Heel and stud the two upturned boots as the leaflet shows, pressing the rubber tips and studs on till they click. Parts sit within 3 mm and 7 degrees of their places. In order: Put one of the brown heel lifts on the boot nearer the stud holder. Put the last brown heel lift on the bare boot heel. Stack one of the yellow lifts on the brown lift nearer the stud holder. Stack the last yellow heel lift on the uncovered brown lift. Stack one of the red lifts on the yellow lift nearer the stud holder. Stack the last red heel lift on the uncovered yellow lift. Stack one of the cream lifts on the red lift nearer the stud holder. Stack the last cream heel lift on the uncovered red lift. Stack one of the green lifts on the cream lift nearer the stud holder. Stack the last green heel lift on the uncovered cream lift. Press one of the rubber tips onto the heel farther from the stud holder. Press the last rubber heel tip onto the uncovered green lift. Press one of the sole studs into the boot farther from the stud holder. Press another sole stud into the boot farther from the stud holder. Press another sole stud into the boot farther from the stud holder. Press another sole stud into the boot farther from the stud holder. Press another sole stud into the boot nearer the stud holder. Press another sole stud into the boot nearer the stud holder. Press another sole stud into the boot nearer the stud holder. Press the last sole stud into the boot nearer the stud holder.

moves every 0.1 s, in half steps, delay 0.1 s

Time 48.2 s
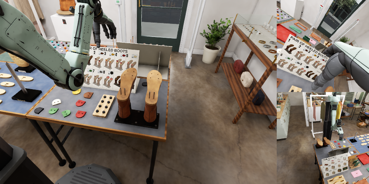C540 R451582462500600500528500596115t519487648i527625649m505626650r484626645e427591382

hold
B495500500
B484500500
B471500500
B466500500
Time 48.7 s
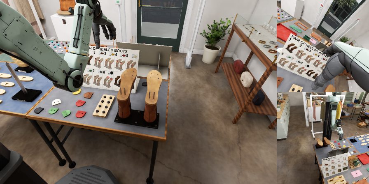C540 R450583459500600499528501596115t519487648i527625649m505626650r484626645e426591379

B470500500
B482500500
hold
hold
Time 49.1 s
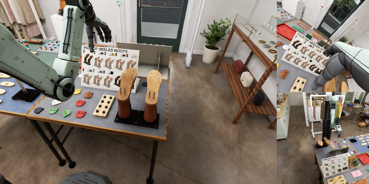C540 R446581446500600501528499596115t519487648i527625649m505626650r484626645e422591367

hold
hold
hold
hold
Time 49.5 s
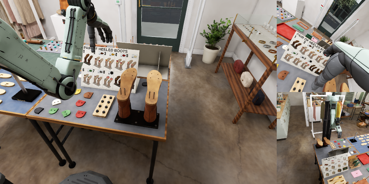C540 R446582448500600500528500596115t519487648i527625649m505626650r484626645e423591367

hold
hold
Rm500498500
Ri497500500m500477498r500488501
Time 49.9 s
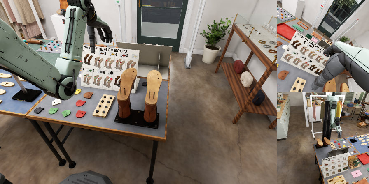C540 R446582448500600500528500596115t519487648i527625649m505626650r484626645e423591367

Ri495500500m501448482r500451492
Ri493500499m502436455r502430465
Rm502454450r503441438
Rm502481465r504473445
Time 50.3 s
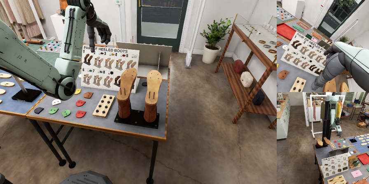C540 R446582448500600500528500596086t519487647i521622649m506562618r484562623e423591367

hold
Rm500498492
Ri500501500m500500494
R491506509t500503501i500497500m500500496
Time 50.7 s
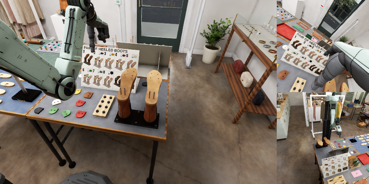C540 R446582448500600500528500596081t520487647i520621650m508552592r487548580e423591367

R479514521t500507501i500493500
R462530533t500510501i500491500
R447548545t500511500i500491500
R436556553t500510500i500490500
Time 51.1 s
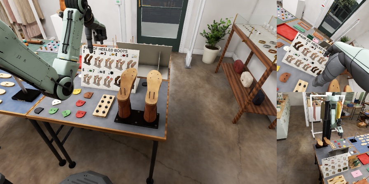C540 R440587453500600500528500596067t520496649i520612650m508553590r487548580e420592367

R428552554t500510500i500489498
R422542553t500510500i500489492
R416532553t500510496i500496496
R414526554t500509492i500498495
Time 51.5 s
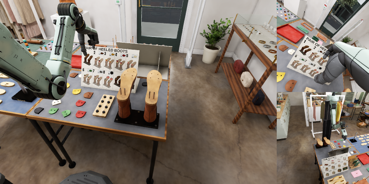C540 R424597465500600499528501596047t520509649i520597645m508553590r487548580e412593367

R412526552t500506500i500494498m500500499r500500499
R414530554t500496503i500499497m500499500
R417534555t500499499i500501498m500500501
R419536555503498504500t500504495i500499500m500500501
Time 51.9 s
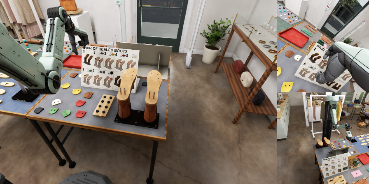C540 R405604477500600499528501596042t520513648i520595642m508552589r487548579e405591372

R420536553503498508500t500514494i501491500m500500497r499501498
R422538553506500511500t500502497i500499500m500500499r500500501
R423538557506500515500t500503500i500497498m500500498r500500499
R425538558506500517500t500505501i500494498m500500496r500500496
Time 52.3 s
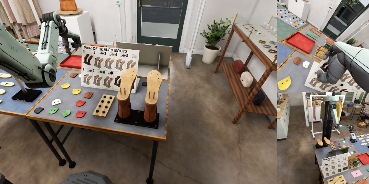C540 R387612489494600500527501596032t520521641i520591641m508552588r487548579e399587378

R429538562508500517500t499496498i499505500m500500501r500500501
R432540564508500513500i499507501
R438540565505500507500
R449536555503498506500
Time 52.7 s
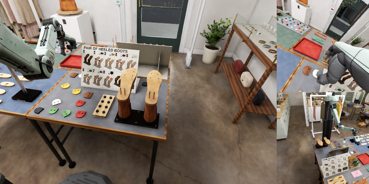C540 R371621502484599503527501596037t519518640i520595641m508552589r487548579e394581386

R463532541
R479520523
R493506509
hold
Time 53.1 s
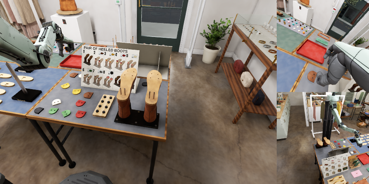C540 R364627510483598504526501597039t519516640i520596641m508552589r487548580e390574394

hold
hold
hold
R500502500
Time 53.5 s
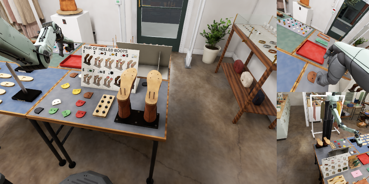C540 R364627510482598504526500597039t519516640i520596641m508552589r487548580e390574393

R500508500e500508498
R500518500e500522498
R500532500e500534498
R500542500e500540498
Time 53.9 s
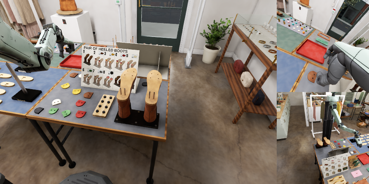C540 R364630510482598504526500597039t519516640i520596641m508552589r487548580e390577393

R500552500e500542498
R500550500e500542500
R500542500e500542500
R500542500e500542500
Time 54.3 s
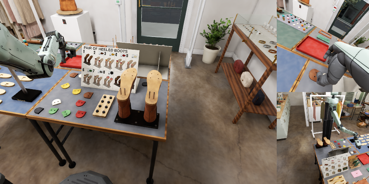C540 R364641510482598504526500597039t519516640i520596641m508552589r487548580e390586393

R502542500e500542498
R502542500e500542498
R500538500e500542500
R500540500e500542500
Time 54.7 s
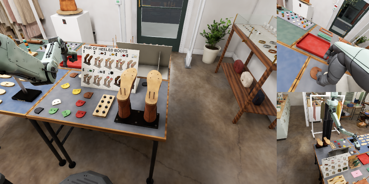C540 R364650510482598504526500597039t519516640i520596641m508552589r487548580e390595393

R500540500e500542500
R500542500e500542498
R500542500e500542498
R500538500e500542498
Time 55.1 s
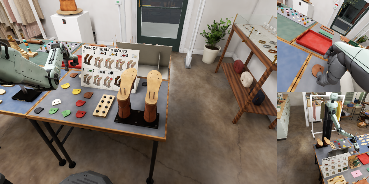C540 R364660510482598504526500597039t519516640i520596641m508552589r487548580e390604393

R500528500e500542500
R500516500e500528500
hold
hold
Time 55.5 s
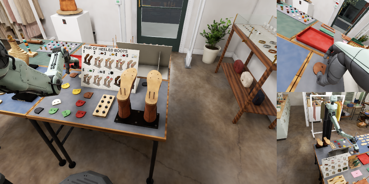C540 R364665510482598504526500597039t519516640i520596641m508552589r487548580e390613393

hold
hold
R498518498
R497534496502502498500
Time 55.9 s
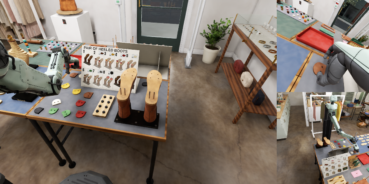C540 R364665510482598504526500597039t519516640i520596641m508552589r487548580e390612393

R497538496
R498532500500500500500
R500526500
R502520500
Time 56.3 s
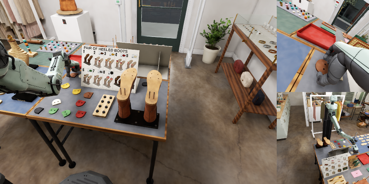C540 R364673510483598505527500596039t519516640i520596641m508552589r487548580e390613393

R502514500
hold
hold
Rt501502497i501499497
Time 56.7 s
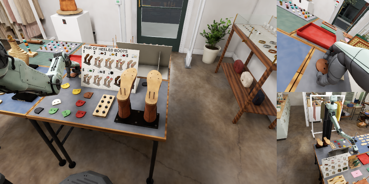C540 R364674510483598504527500596039t520516639i520596641m508552589r487548580e390612394

Rt502506492i502496492
Rt502506492i502496492
Rt501504494i501497495
R500498498t499501503i499498503r500500499
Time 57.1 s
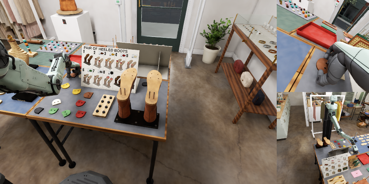C540 R364675510483598504527500596032t522521632i522592633m508552589r487548580e390612393

Rt499501504i499497504m500500497r500500497
Rt499502503i500497501m500500496r500500496
Rt501504497i501496497r500500496
Rm500500497
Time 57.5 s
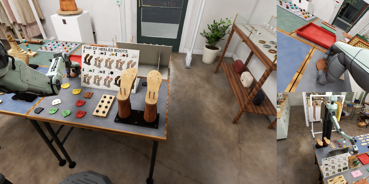C540 R364674510483598505527500596031t521522635i521590636m508552586r487548577e390612393

Rm500500497r500501498
Rm500500497r500501498
Rt499505499i500495499m500500497r500501497
R500500500
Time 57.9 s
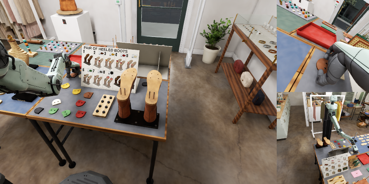C540 R364675510483598505527500596031t522521632i521591634m508552582r487549574e390613393

R500496500t500507499i501494499m500501497r500501497
R500494500
R500490502t501508498i501492498m500501497r500501497
R500484500
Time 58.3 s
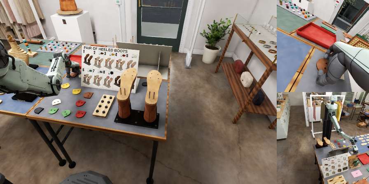C540 R364674510483598505527500596032t521522632i521591634m508553579r487550570e390613393

R500476500m500500497r499501498
R500462500500494500500
R498454500500488498500
R496468501496482488500
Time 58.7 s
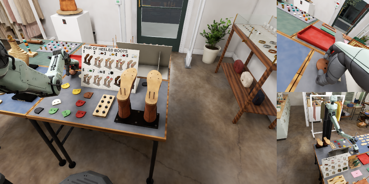C540 R364667510483598505524500597032t521522632i521591634m508554576r486551568e390613393

R492488501495476478500
R490494501497472478500
R494496501498470482500
R496504501499470496500
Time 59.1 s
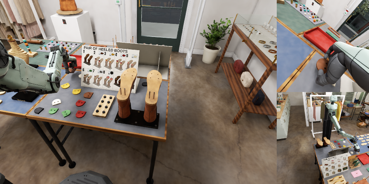C540 R363664510497600500505500600032t522522632i521591634m508553576r486551568e389610395

R496516499500472512500
R504518499497474523500
R510516499497476525500
R514520498498480518500
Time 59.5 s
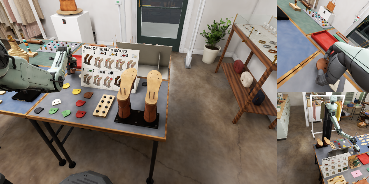C540 R362667510489599498484501599032t522522632i521591634m508553576r486551568e392610397

R514526498499486508500
R508524499501494504500
R502520500500498502500
R500514500
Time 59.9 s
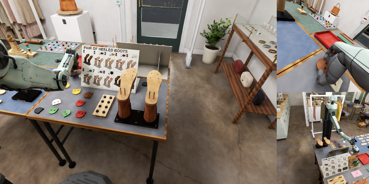C540 R364672509483598496475500597032t522522632i521591634m508553576r486551568e397609398

R500510500
R500508498
R500506500
hold
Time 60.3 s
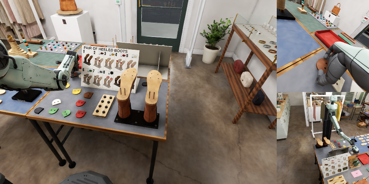C540 R364675509483598496475500597032t522522632i521591634m508553576r486551568e397608399

hold
hold
R500498500t500504499i501496499
R500496500t499500500i500499500
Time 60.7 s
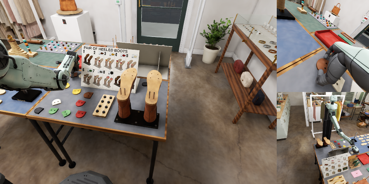C540 R364675509483598496475500597032t522522632i521591634m508553576r486551568e397608399

R500492500t500499501i500501501
R500488498t499499502i499501502
R500480500t499498504i499502504m500500501r500499501
R500472500t499498502i499502502m500499507r500498506
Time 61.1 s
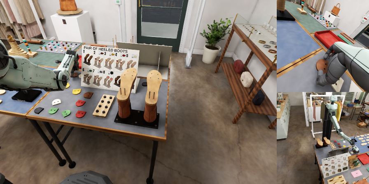C540 R364673509483598496475500597033t521520634i521592636m508553576r486551568e397609398

R494460501500508500500t499498503i499503503m500498509r501497508
R488456502500516500500m500499509r501498508
R482466502500526498500m500500507r500499506
R482484504499532496500t500499502i500500501
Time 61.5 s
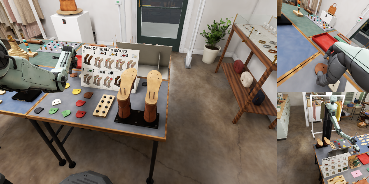C540 R363664510483598498484499599037t520518637i520596639m508552586r487548577e396610397

R484494502499536492500t500498501r500500502
R488498502500536488500
R494498501500534486500
R500496500498534484500
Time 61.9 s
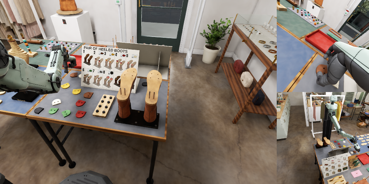C540 R360663510489599501510500599038t520516638i520596640m508552589r487548579e389610395

R506494501496534484500m500500501
R508494501496536486500
R506494499497536490500
R504496499497536494500
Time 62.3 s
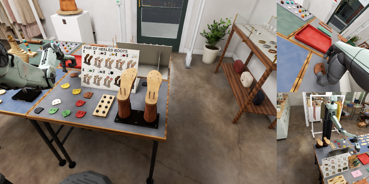C540 R362662510498600501537500593039t520516638i520596640m508552590r487548579e383606398

R504498499500538498500
R502498502502538500500
R502500500505534505500
R504498497510532511500
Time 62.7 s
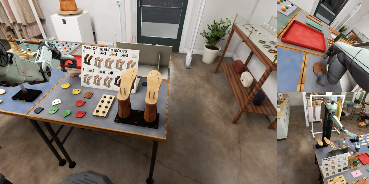C540 R362661511499600502561499579039t520516638i520596640m508552590r487548579e378600402

R507500495514528516500
R506500497518524518500
R507504495521524519500
R505502495525522519500
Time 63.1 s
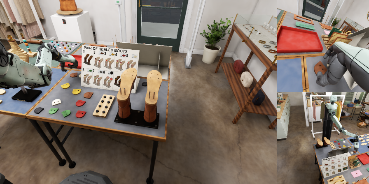C540 R363661510488598515577500564039t520516638i520596640m508552590r487548579e379603399

R505500495524522517500
R505500495524524515500
R503498496522526511500
R501498496519528510500
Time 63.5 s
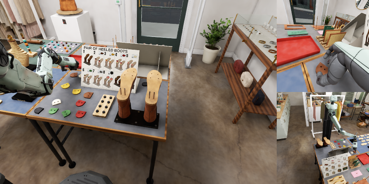C540 R364661510480591535587500549039t520516638i520596640m508552590r487548579e381612392

R502502498515532506500
R502510498508530503500
R500516500502522502500
R500522500500512500500
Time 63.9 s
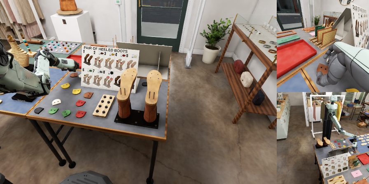C540 R364662510486587548596500529039t520516638i520596640m508552590r487548579e378611391

R500516500
R500510498500502500500
hold
R500500500
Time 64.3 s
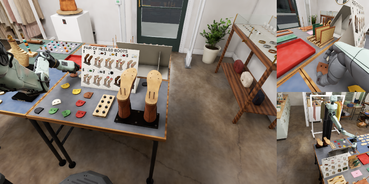C540 R364665510488586549597500525039t520516638i520596640m508552590r487548579e377609392

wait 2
R502518502
R504536501498498498500
R502538502
R500532502
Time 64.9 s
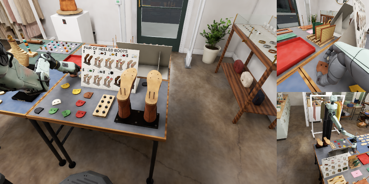C540 R365669510488587548597500525039t520516638i520596640m508552590r487548579e377608393

R500526498
R500520498
R500512498
hold
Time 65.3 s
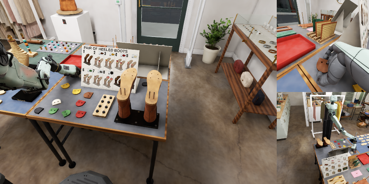C540 R365674511488587548597500526038t520517638i520596640m508552590r487548579e376606395

Rt501504494i501497494
Rt501506492i501495492
R502508500500500500500t501505492i501495492
Rt499501501i500499501
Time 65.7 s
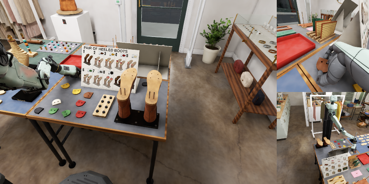C540 R365675510488587548597500526034t522520633i521593635m508552590r487548579e376607395

Rt499503503i500496502m500500498r500500498
Ri500496503m500499496r500500496
hold
Rt500503499i501495498m500500496r500500497
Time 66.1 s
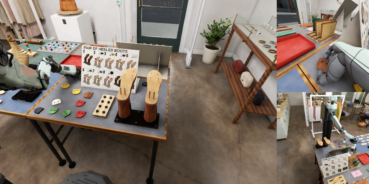C540 R365675510487587548597500526032t521521634i521592635m508552588r487548577e376607395

Rr500501498
Rm500501498r500501498
Ri500498499m500501498
R500502500
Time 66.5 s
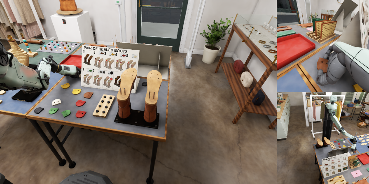C540 R365675510487587548597500526031t522521633i522590634m508552584r487549574e376607395

R500494500e500488500
R500482500e500478500
R500470500t500503499i500497499e500468500
R500460500t500504499m500500499r500501499e500464500
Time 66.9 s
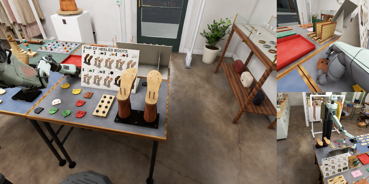C540 R365673511487587548597500526031t521522633i521590634m508553582r487549574e376604395

R500452498i500496499m500500498r500501498e502464498
R500450498t501505499i501495499m500500497r500501497e501464496
R500454500t501506498i501494498e502460498
R500460500m500501497r500501498e500458500
